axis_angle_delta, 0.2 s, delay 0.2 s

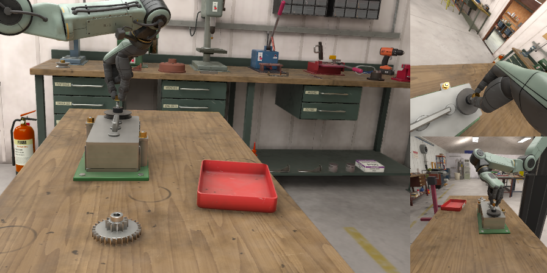R 479 -345 155, 0 1 -100, 54 84 1, 2, tips 19 40 148, 21 70 151, 8 54 76, -13 52 67. Base. Camera -639 -775 364, 95 15 -26, 17 -98 6

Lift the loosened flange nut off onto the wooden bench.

position: 1.0 3.2 0.5; rotation: 0.00 0.00 -1.00 7.7; gripper: 0.0; thumb: 0.2 1.2 -0.4; index: 0.2 -1.3 -0.4; middle: 0.0 0.0 0.0; ring: 0.0 0.0 0.0
base: 0.0 0.0 0.0
